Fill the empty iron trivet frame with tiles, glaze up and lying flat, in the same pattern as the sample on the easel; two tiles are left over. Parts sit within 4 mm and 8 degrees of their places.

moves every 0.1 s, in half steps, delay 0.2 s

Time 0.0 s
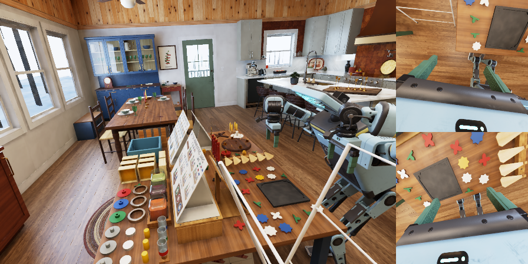C521 R604629528500600499497501600110e634587598 L640616434500600501497499600110e707577400

hold
B500499498
B499497492
B498493485
B497489477
B496486469
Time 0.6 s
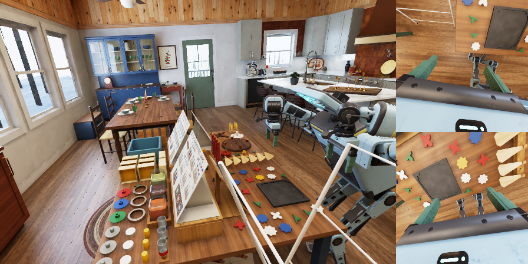C521 R604629531500600499499501600110e635587599 L638616436500600501499499600110e706577401

B495483462
B494480456
B493477449
B493475443
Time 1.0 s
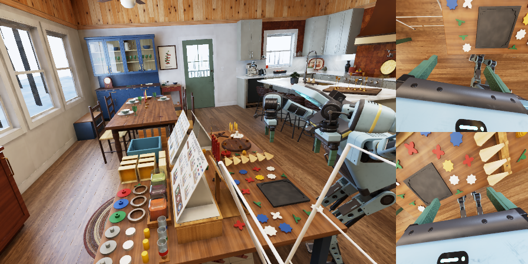C521 R606629550500600499509501600110e643587613 L631616452500600501509499600110e696577409

B492473438
B491470434
B490468429
B489467425
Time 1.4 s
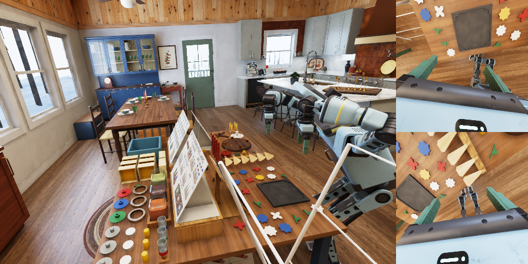C521 R615629583500600499526501596110e662587637 L622616482500600501526499596110e679577427

B488466422
B488464420
B488464418
B488464417
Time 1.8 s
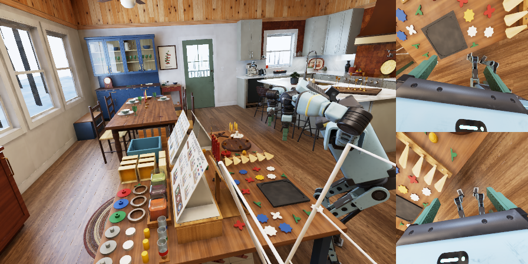C521 R635629622500600499548501588110e692587664 L619616523501600501548499588110e662577455

B488463417
B488463418
B488464420
B489466421
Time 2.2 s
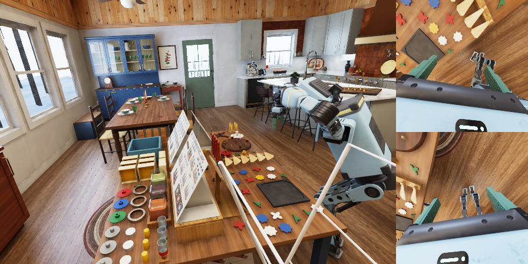C521 R667629658499600499568501573110e733588684 L626616566501600500568499573110e651577490

B489467424
B489468427
B490469432
B491472436
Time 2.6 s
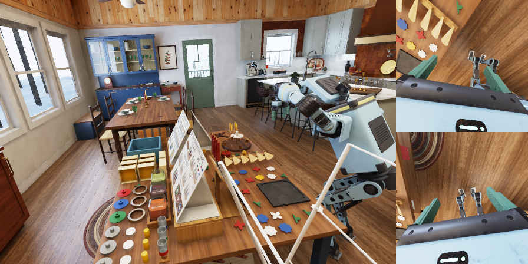C521 R704629684499600499584501555110e775587694 L643616604501600500584499555110e649577525

B492474441
B493476447
B494479453
B495482459
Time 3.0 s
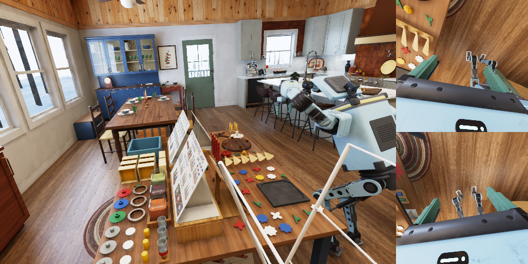C521 R737629698499600500592501538110e810587694 L662616631501600500592499538110e653577553

B496485467
B497489474
B498492481
B499495489
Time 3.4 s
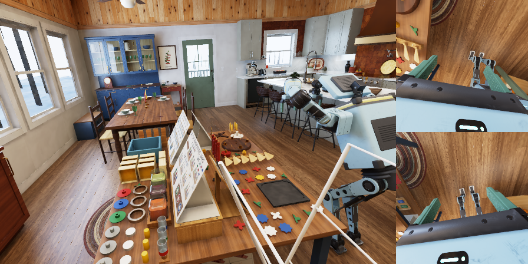C521 R759629703499600500596501527110e833587690 L677616645501600500596499527110e659577570

hold
B502501500
B505503499
B509504497
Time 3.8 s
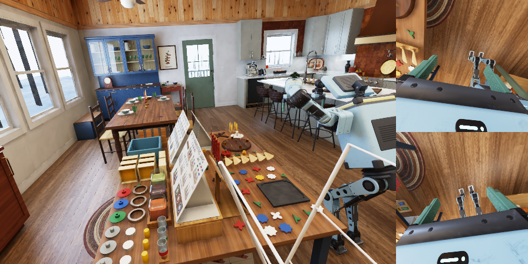C521 R764629704499600500597501524110e839587689 L680616648501600500597499524110e661577575

B512505496
B515506496
B519508495
B522509494
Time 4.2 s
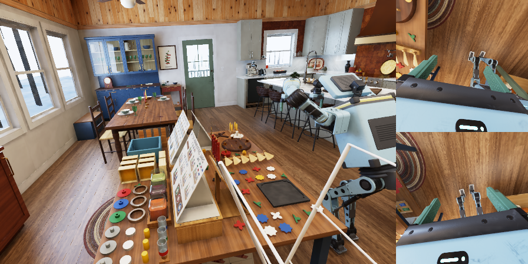C521 R762629708499600500597501523110e837587691 L678616653501600500597499524110e658577579

B525511493
B528512493
B531513492
B533515491
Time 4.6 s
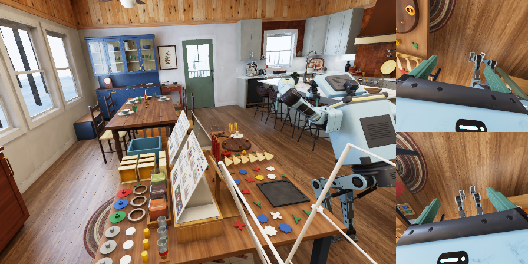C521 R758629717499600500598501522110e833587699 L673616664501600500598499522110e652577590

B536516490
B539517489
B542518489
B545519488
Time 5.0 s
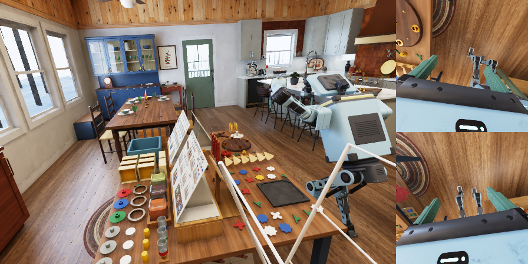C521 R752629731499600500598501519110e827587710 L665616680501600500598499519110e643577606

B547520487
B550522486
B552523486
B554523486
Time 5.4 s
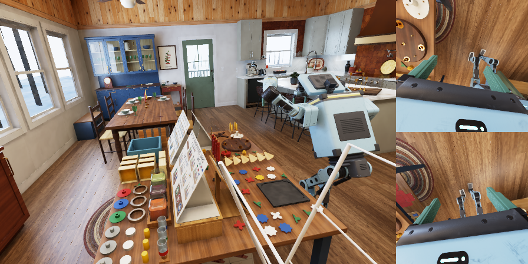C521 R745629750499600500599501515110e819587726 L656616703501600500599499515110e631577628

B556523485
B559525484
B560526484
B562526484
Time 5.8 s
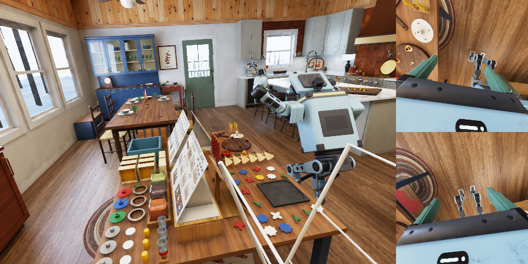C521 R737629773499600500599501511110e810587745 L646616730501600500599499511110e618577656

B563526483
B564527482
B565528482
B567529482
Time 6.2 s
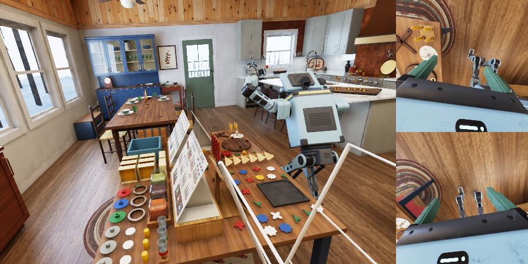C521 R729629800499600500600501506110e800587768 L636616761501600500600499506110e605577689

B568529482
B568529482
B569529482
B570529481
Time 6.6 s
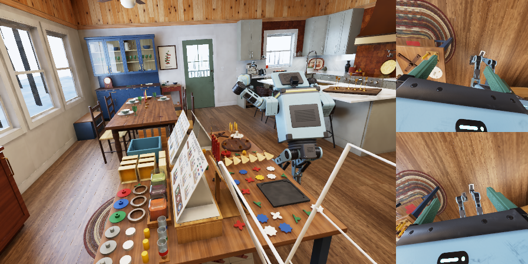C521 R722629829499600500600501500110e792587793 L627616795501600500600499500110e592577725

B570530481
B570530481
B570529481
B570529481
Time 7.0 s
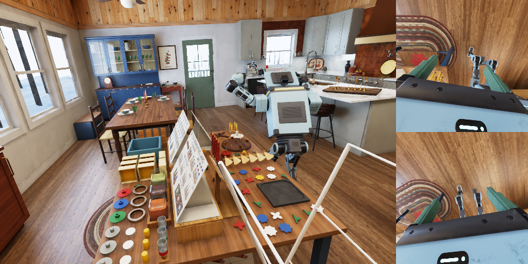C521 R716629859499600500600501494110e784587819 L620616832501600500600499494110e581577763

B569529481
B568529482
B568529482
B567529482
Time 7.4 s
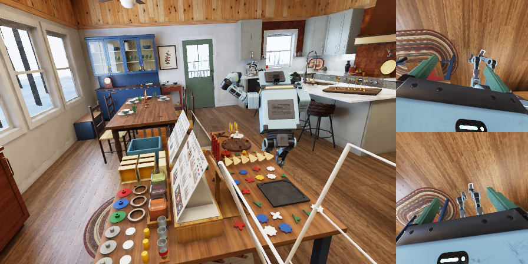C521 R713629890499600500599501488110e779587846 L615616868501600500599499489110e572577801

B567528482
B566528482
B564527483
B563527483
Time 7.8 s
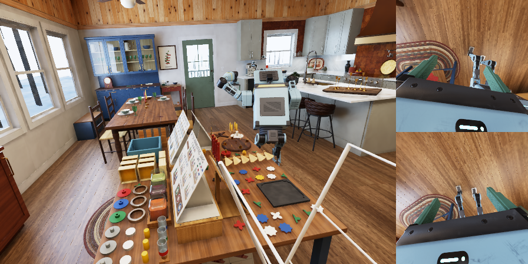C521 R711629920499600500599501483110e774587873 L612616903501600500599499483110e566577839

B561526484
B559525484
B557524484
B555524485
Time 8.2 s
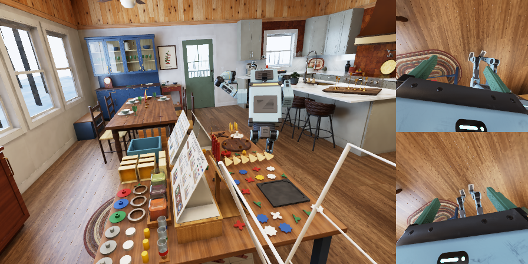C521 R711629948499600500598501478110e771587898 L611616936501600500598499478110e561577875

B553523486
B552522486
B549521487
B546520488
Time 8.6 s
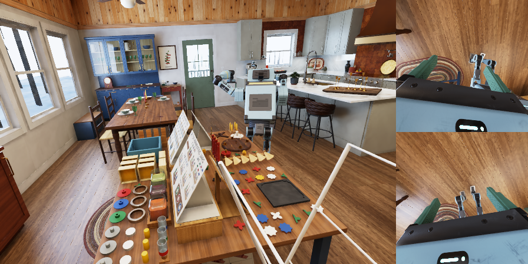C521 R712629972499600500596501474110e770587920 L612616965501600500596499474110e559577907

B544519488
B542518488
B539517489
B536515491
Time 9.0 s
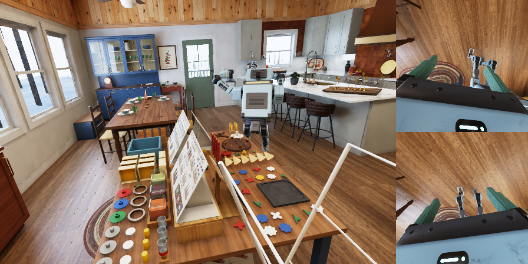C521 R714629992499600500595501470110e770587938 L613616989501600500595499470110e559577934

B533514492
B530513492
B526512492
B523510493
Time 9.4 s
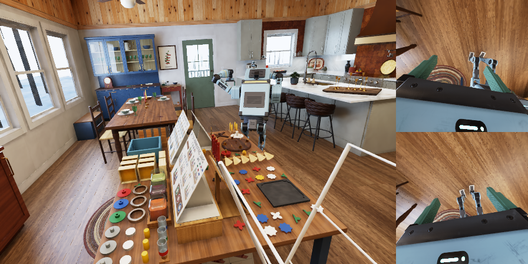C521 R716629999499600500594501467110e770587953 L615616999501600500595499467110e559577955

B521509494
B518508496
B514506497
B511505497
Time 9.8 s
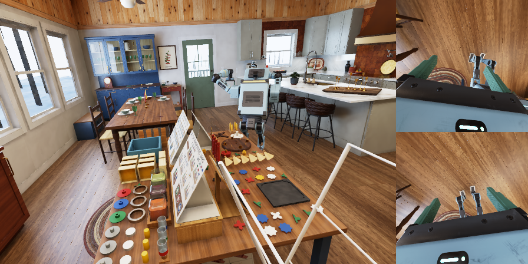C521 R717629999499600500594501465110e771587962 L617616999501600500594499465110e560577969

B507503497
B504502499
B500501499
B495504494
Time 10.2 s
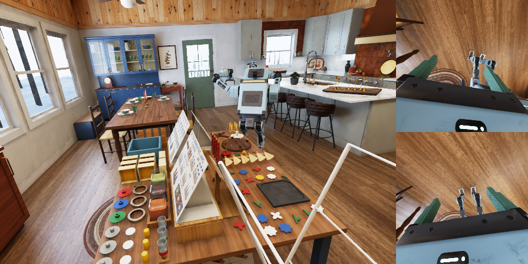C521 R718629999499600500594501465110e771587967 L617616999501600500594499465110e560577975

B487508486
B479513478
B472518471
B466523464
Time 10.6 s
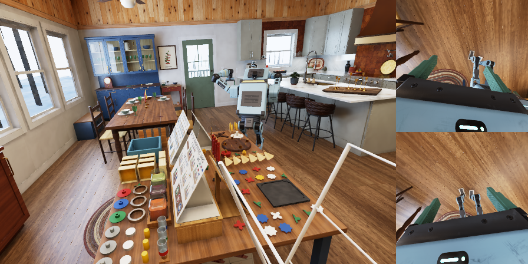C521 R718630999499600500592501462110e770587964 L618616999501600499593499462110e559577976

B461527457
B455531451
B451534447
B448537443
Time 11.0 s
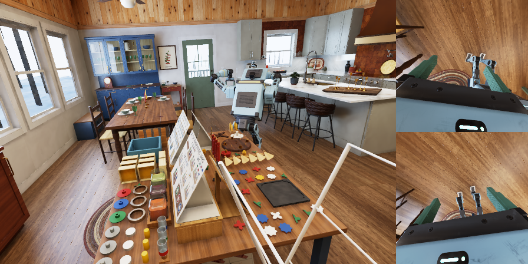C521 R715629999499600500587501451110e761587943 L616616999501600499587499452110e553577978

B445539441
B444540439
B444540438
B444539438
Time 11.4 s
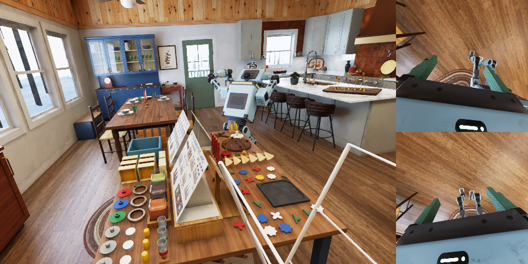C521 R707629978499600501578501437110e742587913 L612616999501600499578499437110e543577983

B445538440
B447537443
B450535446
B454531450
